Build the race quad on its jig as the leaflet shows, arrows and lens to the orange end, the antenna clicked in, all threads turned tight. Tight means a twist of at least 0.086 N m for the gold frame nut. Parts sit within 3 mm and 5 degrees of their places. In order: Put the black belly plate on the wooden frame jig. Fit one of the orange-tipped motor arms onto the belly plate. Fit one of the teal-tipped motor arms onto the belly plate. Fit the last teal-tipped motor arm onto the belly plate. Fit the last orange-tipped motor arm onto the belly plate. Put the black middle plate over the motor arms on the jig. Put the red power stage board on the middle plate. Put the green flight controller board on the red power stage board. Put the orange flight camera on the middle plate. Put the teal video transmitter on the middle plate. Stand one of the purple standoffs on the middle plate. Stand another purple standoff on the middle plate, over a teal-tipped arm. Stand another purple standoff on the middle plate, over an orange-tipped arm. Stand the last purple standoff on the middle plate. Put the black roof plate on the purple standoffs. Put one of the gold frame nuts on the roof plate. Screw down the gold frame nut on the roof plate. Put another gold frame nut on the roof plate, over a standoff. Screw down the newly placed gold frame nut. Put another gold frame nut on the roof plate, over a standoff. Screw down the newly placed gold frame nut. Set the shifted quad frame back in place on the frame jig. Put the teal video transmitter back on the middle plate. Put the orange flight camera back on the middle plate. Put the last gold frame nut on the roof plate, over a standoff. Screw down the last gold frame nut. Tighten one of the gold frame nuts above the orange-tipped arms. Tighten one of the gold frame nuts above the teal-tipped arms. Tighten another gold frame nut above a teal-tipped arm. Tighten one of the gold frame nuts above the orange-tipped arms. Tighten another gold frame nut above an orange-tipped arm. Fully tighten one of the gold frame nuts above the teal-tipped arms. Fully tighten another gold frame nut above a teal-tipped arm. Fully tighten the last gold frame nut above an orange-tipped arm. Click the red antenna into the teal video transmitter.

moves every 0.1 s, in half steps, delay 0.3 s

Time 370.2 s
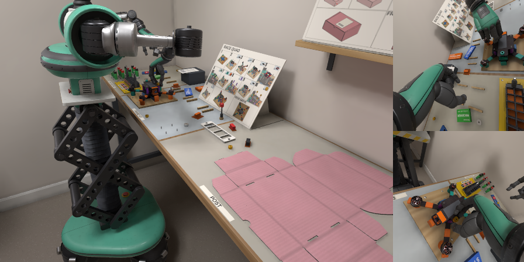C527 R451596576500600500412500547022t515528624i524565625m506566625r490540566l479539559e495533486 L433574642500600500407500538021t515478625i515428625m506457574r490460566l478461560e331528632

R498500499499392497500
R498500499499406497500e457490577
R498500499499428497500
R500500500499454497500
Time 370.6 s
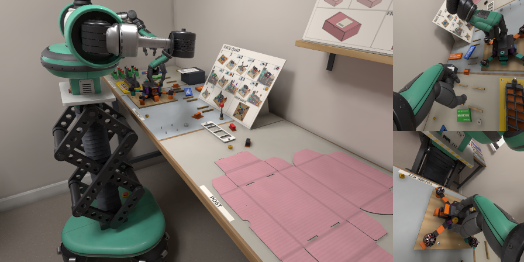C527 R450596576499600500405499470022t515528624i524565625m506566625r490540566l479539559e489538504 L433574642500600500407500538021t515478625i515428625m506457574r490460566l478461560e331528632

hold
R501500498500496500500
hold
Rm500499500
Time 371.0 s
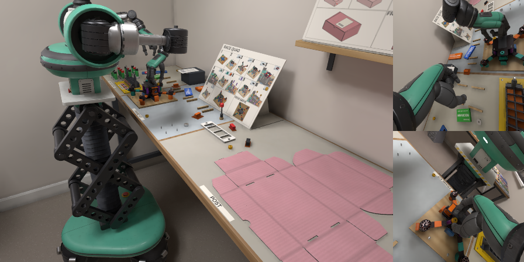C527 R450596576500600500428500431022t515528624i524565625m506566625r490540566l479539559e482536516 L433574642500600500407500538021t515478625i515428625m506457574r490460566l478461560e331528632

Rt500504500i499496500m500495500
R500502500m500495500
Rt500504500i500496500m500494500
Rt500499500i500496500m500495500
